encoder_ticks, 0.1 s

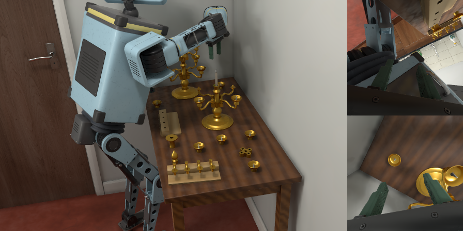R joints 124 1 -108 62 -72 79 -54, 574 9 220, 0 -1 -100, -93 -37 0, 68. L joints 5 21 -27 133 81 -96 64, 114 27 107, -56 -76 -33, 49 -62 62, 45. Torso joints 432. Base. Camera -709 -1627 1055, 45 74 -50, 83 -55 -8
3460,2060,815,2750,1226,2952,1430,68,2103,2282,1739,3557,2966,954,2779,45,432,0,0,2048

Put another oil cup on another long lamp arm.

3405,2090,809,2745,1226,2869,1586,68,2103,2282,1739,3557,2966,954,2778,45,432,0,0,2048
